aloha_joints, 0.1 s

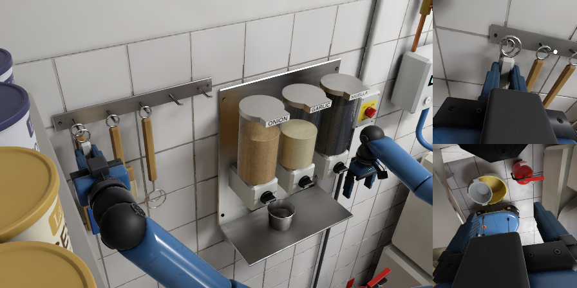R joints 0 45 57 0 -103 0, 683 -215 1011, 0 0 -100, 0 -100 0, 94. L joints 48 60 73 58 -60 -39, 701 651 1465, 100 0 0, 0 -100 0, 21. Torso joints 766. Camera 14 743 1947, 71 -41 -58, -49 -87 0
[0.830, 1.039, 1.276, 1.013, -1.054, -0.674, 0.22, 0.000, 0.793, 0.996, 0.000, -1.789, 0.000, 1.00, 0.766]

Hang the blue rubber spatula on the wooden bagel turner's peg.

[0.821, 1.049, 1.252, 1.013, -1.041, -0.685, 0.00, 0.000, 0.794, 0.994, 0.000, -1.788, 0.000, 1.00, 0.766]
